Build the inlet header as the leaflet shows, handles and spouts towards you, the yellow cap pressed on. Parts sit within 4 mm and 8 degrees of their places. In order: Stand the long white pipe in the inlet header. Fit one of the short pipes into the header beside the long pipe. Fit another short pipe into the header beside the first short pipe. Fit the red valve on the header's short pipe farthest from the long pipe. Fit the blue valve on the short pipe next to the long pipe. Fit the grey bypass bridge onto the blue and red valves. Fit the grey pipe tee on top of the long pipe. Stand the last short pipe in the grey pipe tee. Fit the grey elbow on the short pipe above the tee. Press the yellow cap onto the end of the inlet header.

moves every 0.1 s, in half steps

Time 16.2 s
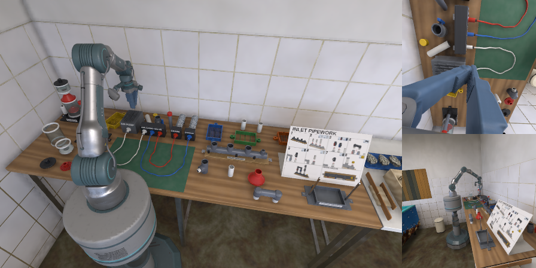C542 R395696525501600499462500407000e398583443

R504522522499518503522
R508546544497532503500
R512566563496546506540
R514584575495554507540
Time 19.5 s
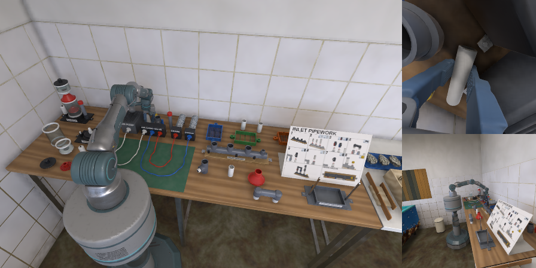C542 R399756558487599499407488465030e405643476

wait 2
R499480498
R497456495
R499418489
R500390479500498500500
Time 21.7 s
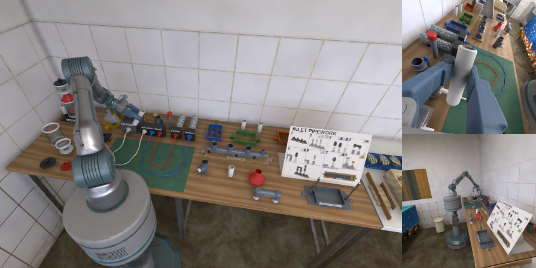C542 R407707511584554495496497400030e373600454

R505488474507442450500
R504490474512442451500
R502490476516444454500
R500492479518448457500
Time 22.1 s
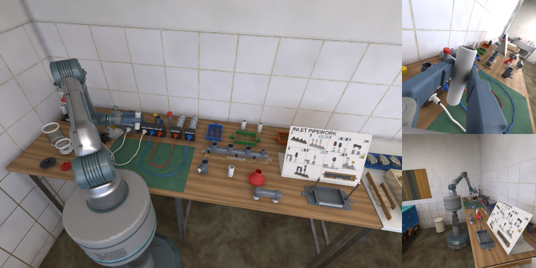C542 R407706506592526529531499405030e364603451

R497492486516460470500
R498496490512472481500
R500496496505488491500
hold
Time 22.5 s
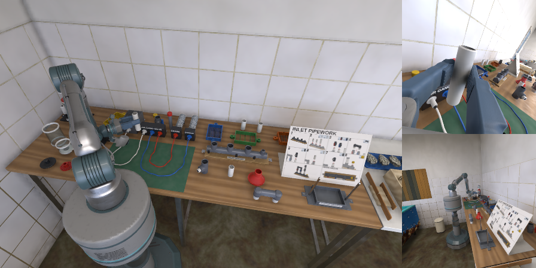C542 R407705504584505554554500416030e360608453

R501498498
R502498497500500500500
hold
hold
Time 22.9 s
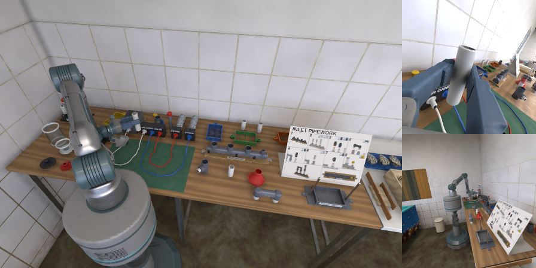C542 R407705504584504554554499416030e360608454

B498497500
B492490500
B482479500
B473468500
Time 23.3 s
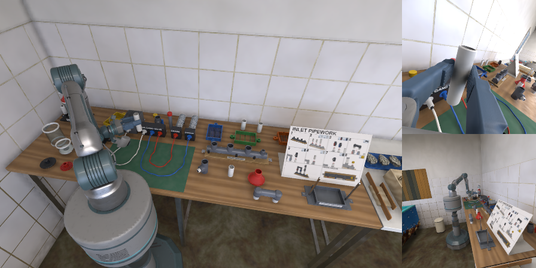C542 R409705503584504554554499416030e364608451

B466459500
B461452500
B458449500
B458449500
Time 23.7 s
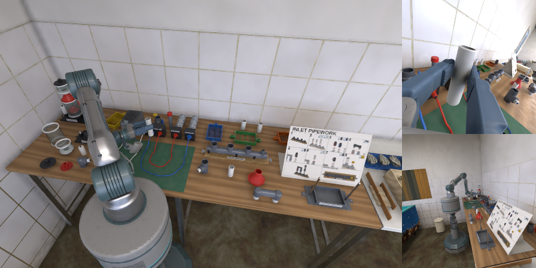C542 R432705490584504554554499416030e385608440

B460453500
B465459500
B473467500
B482478500
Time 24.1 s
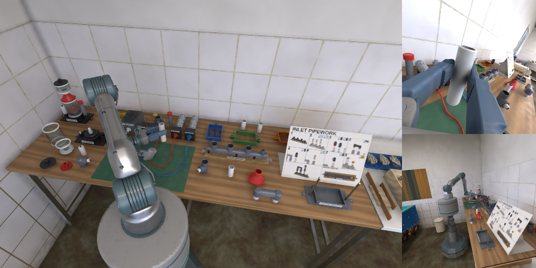C542 R449705480584504554554500416030e404608429

R497498501 B491489500
B497494500
B498490500
B496480500
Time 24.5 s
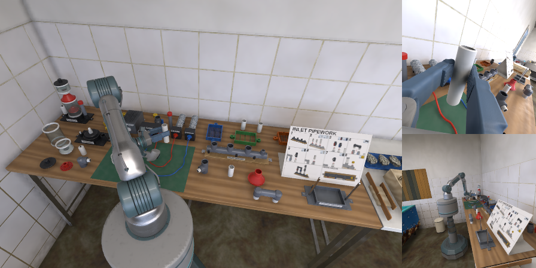C542 R454705478584504554554499416030e408608428

B494470500
B492461501
B491453501
B489446500
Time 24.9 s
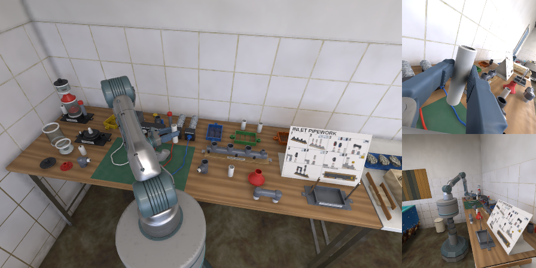C542 R470705477584504554554499416030e423608427

B488440500
B486435500
B486431500
B485428500
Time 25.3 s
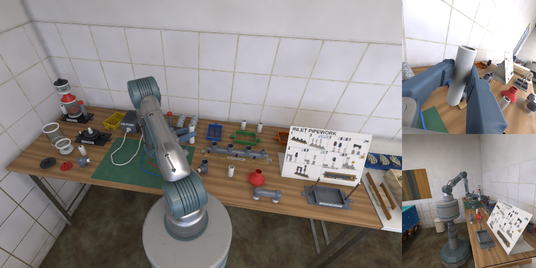C542 R492705477584504554554499416030e449608427

B484425500
B484424500
B484425500
B485427500
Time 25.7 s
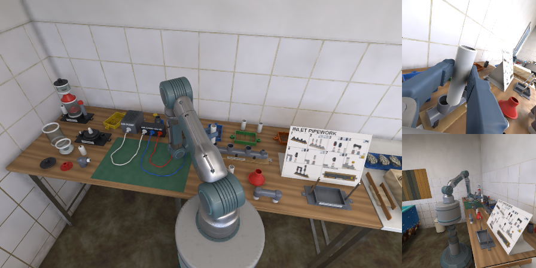C542 R522705477584504554554499416030e479608426

B485430500
B486434500
B487439500
B489445500
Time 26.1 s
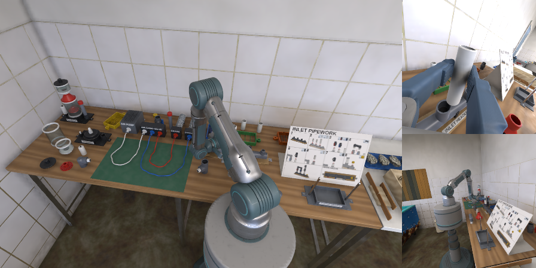C542 R553705476584504554554499416030e506608426

B490452500
B492460500
B493468500
B496477500
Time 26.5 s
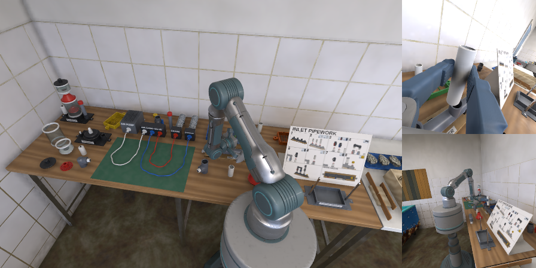C542 R571705476584505554554499416030e524608426

B497486500
hold
hold
hold
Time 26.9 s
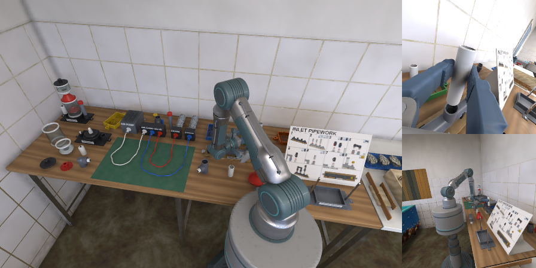C542 R574705476584504554554499416030e527608426

hold
hold
R508492498
R514490500
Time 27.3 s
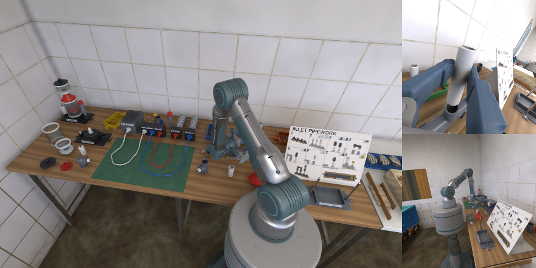C542 R574705476584504554554499416030e528608425

R521506502
R519530503503500499500
R513540502
R507534500
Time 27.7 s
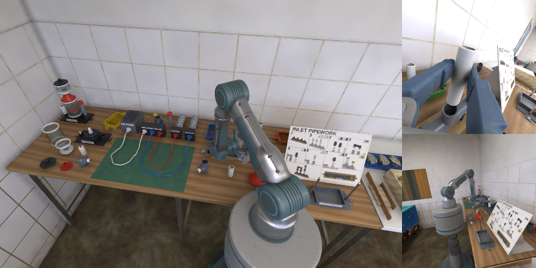C542 R577708477584504554554500416030e529613429

R504516498
hold
R501498498
hold
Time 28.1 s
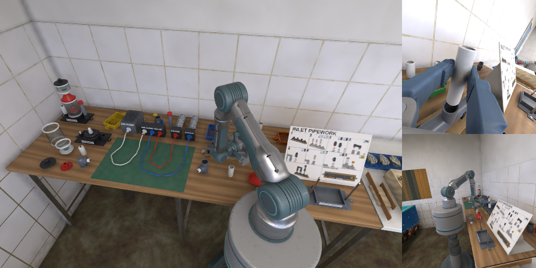C542 R578712477584504554554500416030e529615430

hold
hold
hold
R506498499
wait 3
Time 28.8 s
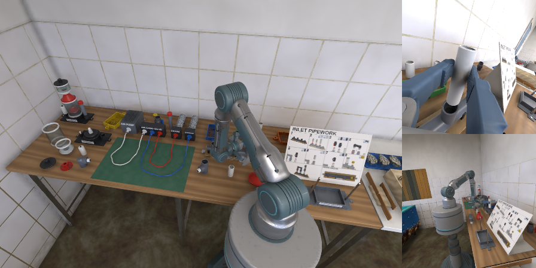C542 R578712477584504554554500416030e529615430

R498512496
R496524495
R498526496
R501518498
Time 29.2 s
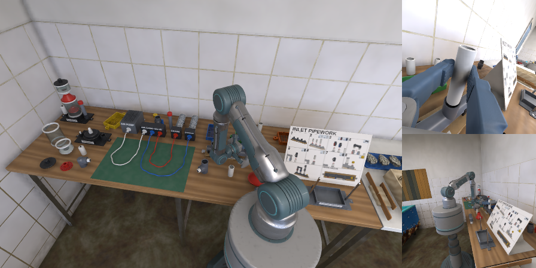C542 R577716476584503554554500416030e528619432

R501516498
R501520498499500502500
R501524498497500501500
R503528499
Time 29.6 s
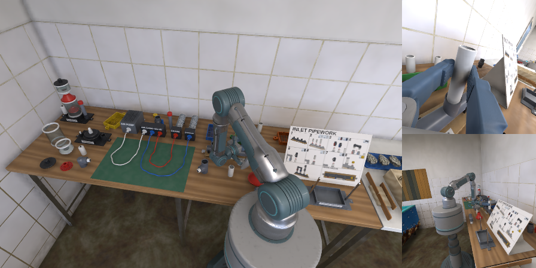C542 R577719477584503554554500416030e527622433

R503530499
R502528497
R502522497496500499500
hold
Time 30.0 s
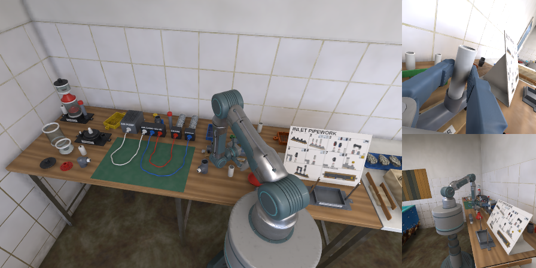C542 R577722477584503554554500416030e527626434

hold
R502504497497500501500
R503496495499500502500
hold
R503498495500500500513
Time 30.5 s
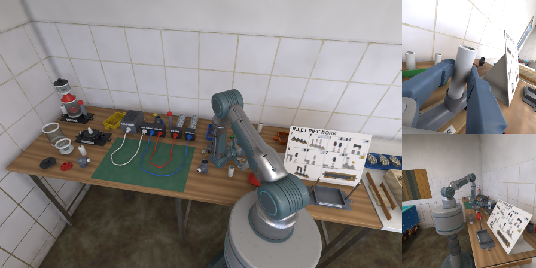C542 R578723477584504554554500416030e527625434

hold
hold
hold
hold
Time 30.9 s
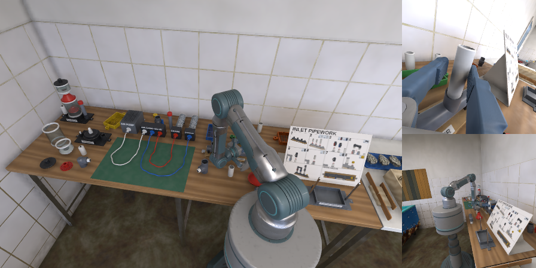C542 R578723476584503554554500416043e527625434

hold
R503488495
R504478493
R504458493
R503444495
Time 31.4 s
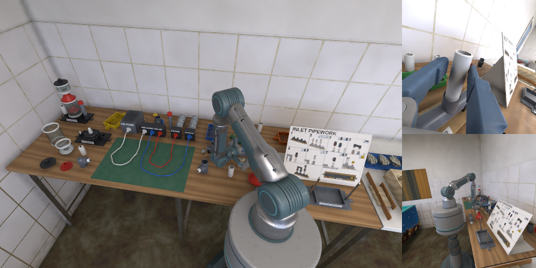C542 R578719475584503554554500416043e527622433

R502430497
R504426498502502501500
R506428506498508506500
R512436515494518513500
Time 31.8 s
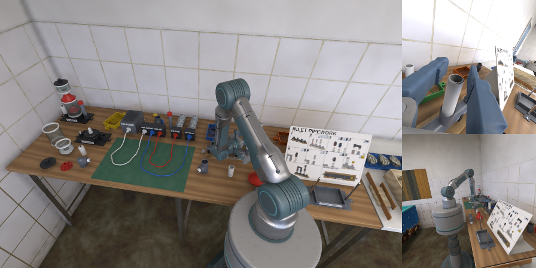C542 R578705476585505553553501415043e530608427

R521458530487534525500
R526480543485548535503
R526498551485554544500
R523508552490554548505
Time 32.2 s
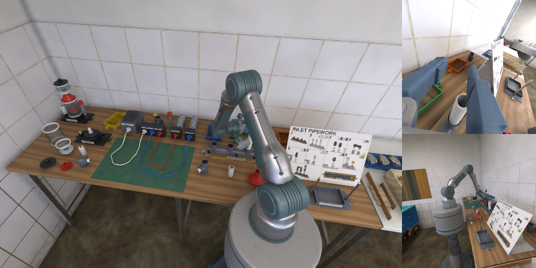C542 R583700484593528525526500403046e539598424

R524514548495554548500
R522520548498554548500
R521522550503554548500
R519524550507554546504
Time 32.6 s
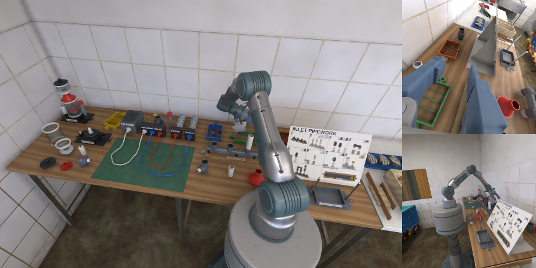C542 R587704494581558490488500401048e550603430

R518526552512554545500
R518530553516554546500
R517530558523554545500
R516532558527556543500
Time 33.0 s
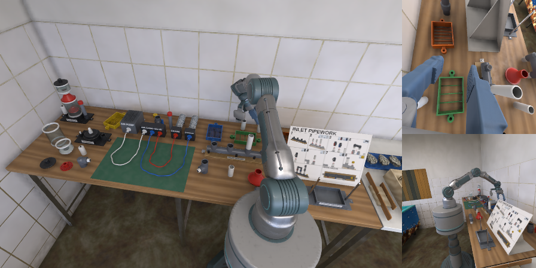C542 R590709504555579472455500410052e563614438

R515532560530556538500
R515534560534556535500
R515536564538556533500
R516538563541556529500
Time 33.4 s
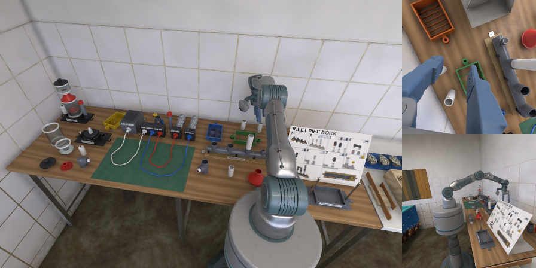C542 R593717519518596478422500438052e575623442

R517540565544556525500
R517542566546556521500
R516544565545556517500
R517546559543552511500
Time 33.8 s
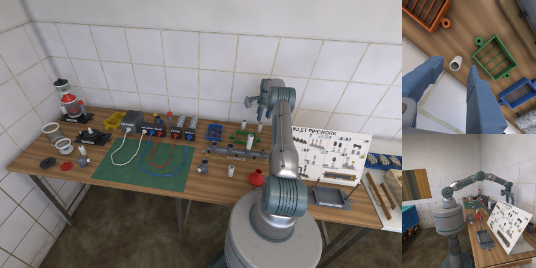C542 R597725533499600504404500472052e584625442

R512542543534538506500
R507534524522522502500
R501520508510510501500
hold
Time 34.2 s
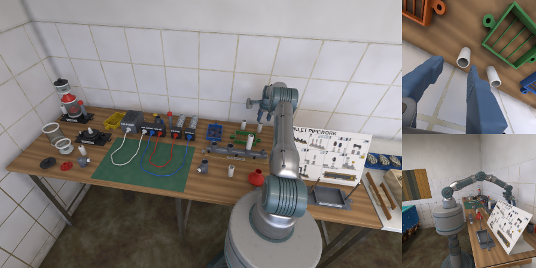C542 R600732539498598520400500490052e586626442

hold
hold
hold
hold
R496496496
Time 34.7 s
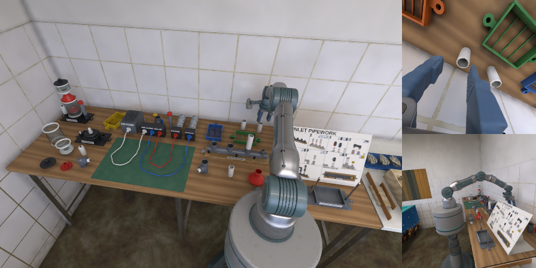C542 R600732539498598520400500491052e586625442

R494496495
R494496495
hold
hold
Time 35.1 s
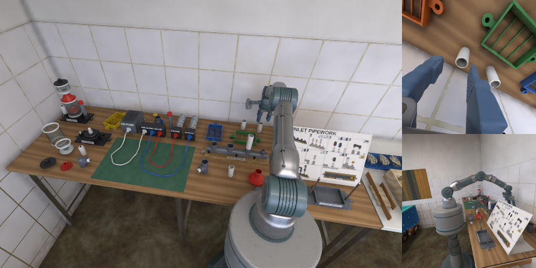C542 R599732539498598520400500491052e586625442

R498512500502500498500
R496528504
R494546503
R496550502500500500493
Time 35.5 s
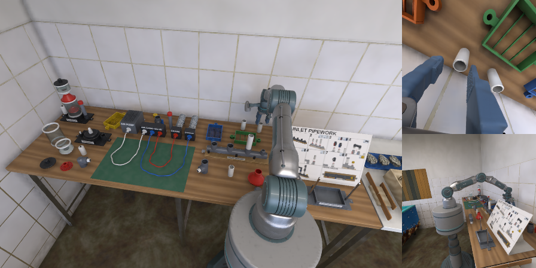C542 R599739540499598521400500491052e585629443

R498546498
R500536496502500500488
R502520496
R502510496
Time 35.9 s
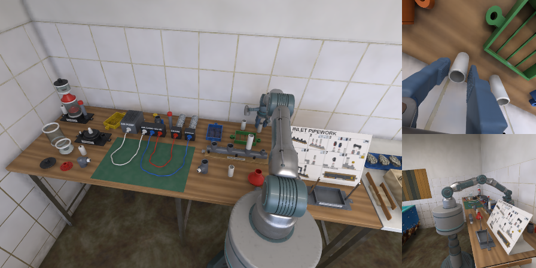C542 R599746540498598521400500491039e586634444

R502502498
hold
hold
R498496498500500500461
hold
